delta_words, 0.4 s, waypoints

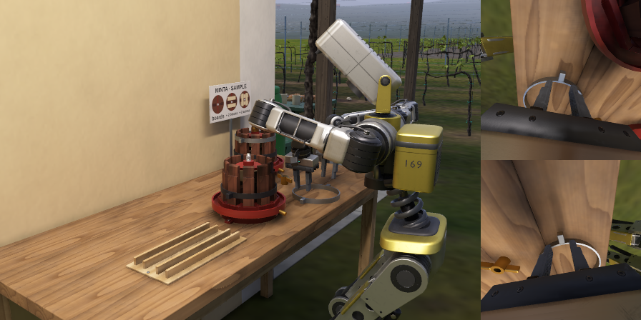R 346 540 1781, -10 99 -12, 81 1 -59, 34. L 223 530 1611, 9 99 13, -81 0 59, 34. Base. Camera 598, 0 26 97, 100 1 0

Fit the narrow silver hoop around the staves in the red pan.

R right 1 down 43 near 2 cw 1 L left 2 down 53 away 3 cw 1 B500500500
